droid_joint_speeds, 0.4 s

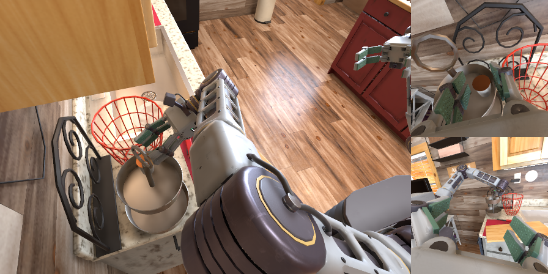R joints 42 21 -10 109 -62 87 -12, 463 -57 371, -28 96 -7, 89 23 -41, 112. L joints -20 130 10 109 -105 106 130, 465 600 253, -20 86 -48, 97 23 1, 53. Torso joints 347. Camera 123 589 742, 55 -22 -81, -33 -94 4

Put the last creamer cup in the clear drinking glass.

[0.00, 0.00, 0.00, 0.00, 0.00, 0.00, 0.00, 0.00, 0.04, 0.01, -0.16, -0.01, -0.04, -0.12, -0.01, 0.53, -0.002]
